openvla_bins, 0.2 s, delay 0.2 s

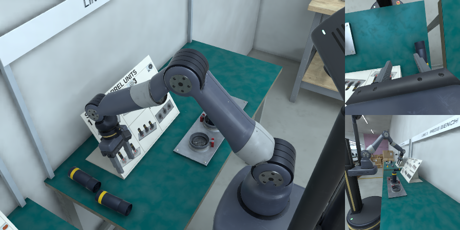R -159 162 1164, 29 82 49, -39 57 -72, 62. Base. Camera 1069, -1 -72 -69

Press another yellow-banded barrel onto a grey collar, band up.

109 154 128 126 144 116 145 128 128 128
